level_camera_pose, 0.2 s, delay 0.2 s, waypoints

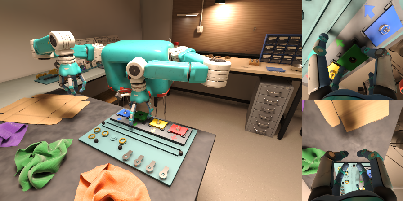R -350 269 640, -1 100 -1, 97 1 25, 33, tips 0 -23 123, 23 0 123, 0 23 123, -23 0 123. L -53 369 589, 2 100 3, -86 0 51, 59, tips 0 36 123, 76 0 122, 0 -36 123, -75 0 122. Base. Camera 1221, -1 46 89, 100 3 0
R413567410499600499597501525033t500500500i500500500m500500500r500500500 L487592397502600503414500551059t500500500i500500500m500500500r500500500 B500500500

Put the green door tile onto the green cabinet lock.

R413567410499600499597502523033 L486593397501600503414499551044t500487497m500519495r499500500 B499500500
